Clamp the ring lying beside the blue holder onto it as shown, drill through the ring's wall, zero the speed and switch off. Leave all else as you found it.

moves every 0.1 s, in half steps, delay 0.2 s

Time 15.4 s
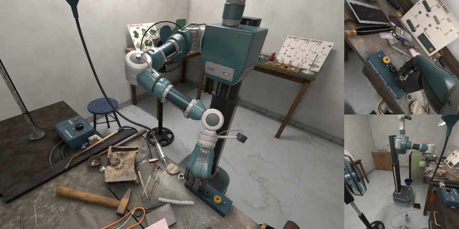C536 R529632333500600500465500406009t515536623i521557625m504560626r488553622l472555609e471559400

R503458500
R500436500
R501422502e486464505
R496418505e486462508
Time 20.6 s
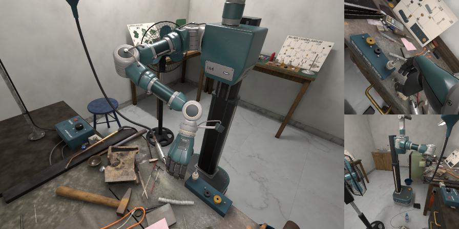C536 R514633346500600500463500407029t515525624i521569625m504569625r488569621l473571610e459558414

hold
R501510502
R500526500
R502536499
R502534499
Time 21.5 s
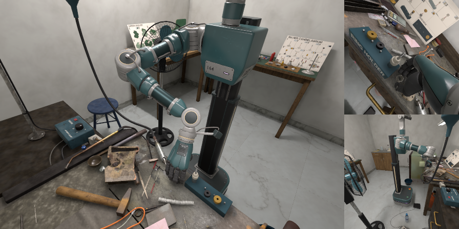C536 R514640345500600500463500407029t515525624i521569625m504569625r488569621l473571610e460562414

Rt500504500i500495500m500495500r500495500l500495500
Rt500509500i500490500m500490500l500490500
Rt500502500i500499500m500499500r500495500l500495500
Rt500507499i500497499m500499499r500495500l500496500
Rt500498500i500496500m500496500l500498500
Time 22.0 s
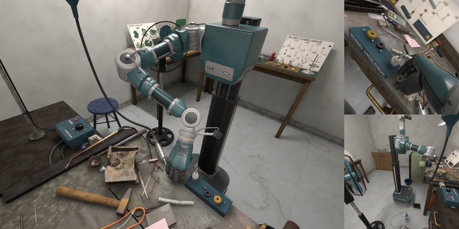C536 R514640345500600500463500407017t515531624i521562626m504562625r488564622l472564610e460562414

Rt500501500i500497500m500498500r500496500
Rt500504499i500497499m500498500r500496500l500497500
Rt500507498
Rt500506499m500499500r500497500l500497500
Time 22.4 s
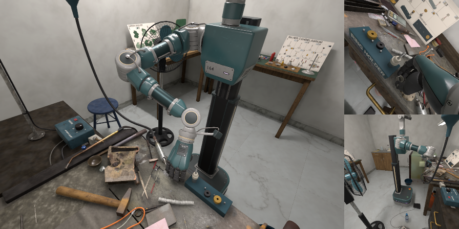C536 R514640345500600500463500407016t515530624i521561625m504562625r487559622l472561610e460562414

Ri500498500
Ri500497500m500497499
hold
Rt500505499i500496499m500496499r500499500l500499500
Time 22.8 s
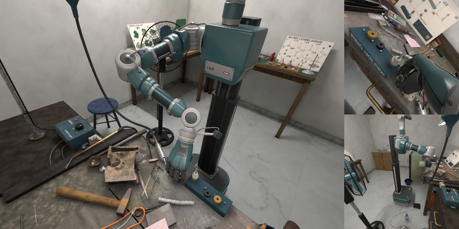C536 R514640345500600500463500407015t515533624i521561625m504563626r487556622l472558610e460562414

R503498500t500506499
R503484500
R503464500t501507498i499496499r500499500l500499500
R502438499
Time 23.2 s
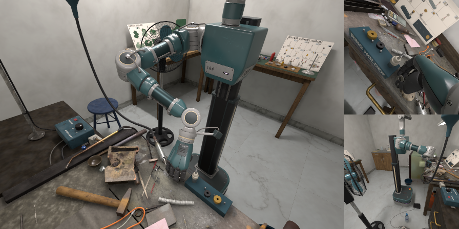C536 R514640345500600500463500407014t515532624i521560625m504562626r488555622l472557610e460562414

R502418499m501496499
R502406499t500507498
R508408497
R526430485501506502500m500496498
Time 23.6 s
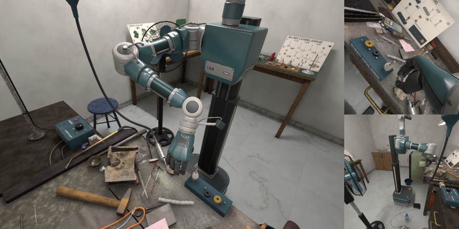C536 R514627345500600500463500407014t516533624i521560625m504562626r488554622l472556610e458555414

R549456471501512502500i500495499
R559482466500512500500t500508498
R553496468500512500500
R532504483
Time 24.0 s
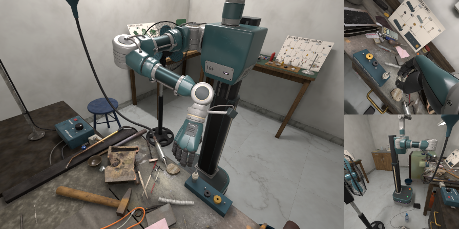C536 R522614341500600500457500410013t516533624i521560626m504561626r488554622l472556610e463547406

hold
R501500502498500501500
hold
hold
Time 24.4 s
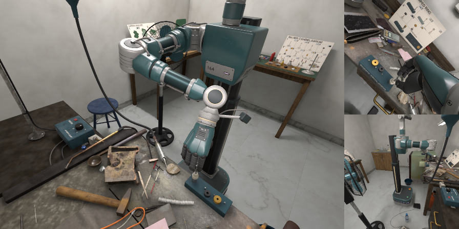C536 R526614339500600500454500411013t516533624i521560626m504561625r488554622l472556610e467548403

R502508499496500498500
R502520499495500496500
R500534500
R503538500497500500500
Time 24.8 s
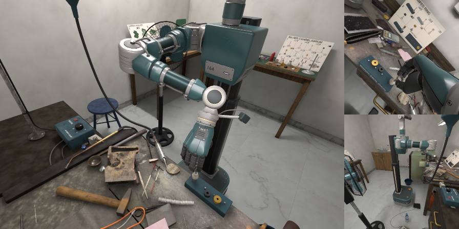C536 R525615338501600498454499411013t516533624i521560626m504561625r488554622l472556610e466549403

R503532500
R504524502
R503518500
R503518500
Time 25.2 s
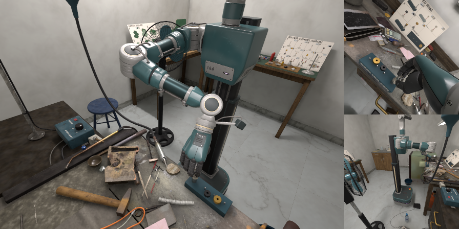C536 R525622338501600497454498411013t516533624i521560626m504561625r488554622l472556610e467553403

hold
R501504502500498500500t499506498i500497499m500497499
Rt500502500i500499500m500499500
Rt500499500i500501500m500501500r500501500l500501500
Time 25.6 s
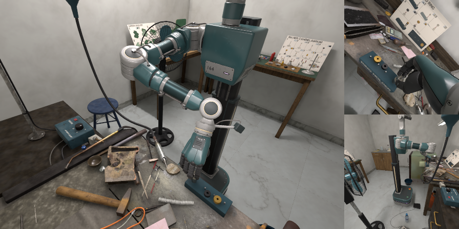C536 R525625338501600497454498411013t516533624i521560626m504561625r488554622l472556610e467555403

Rt500499500i500501500m500501500r500502500l500502500
Rt500498500i500502500m500502500r500503500l500503500
Rt500498500i500503500m500503500r500503500l500503500
Rt500495500i500507500m500506500r500507500l500507500
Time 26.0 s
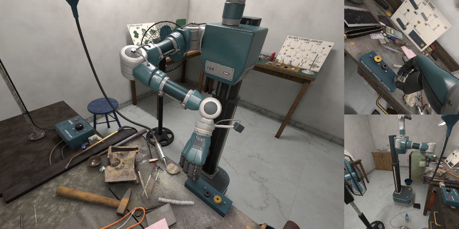C536 R525625338501600497455498411016t515531624i521561626m504563626r488555622l472558610e467555404

Rr500511500l500507500
Rr500509500l501508500
R503486500r500506500l501507500
R503462500t500499500
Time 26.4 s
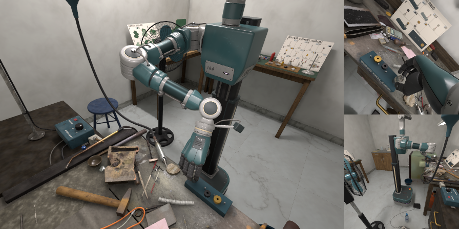C536 R525625338501600497455498411027t515526624i521568626m504568626r487565622l472565610e467555404

R508446491500502500500
R521448477503504500500
R536464458504508502500t500499500i500501499r500502500l500501500e543494461
R551486437504514502500e568526447
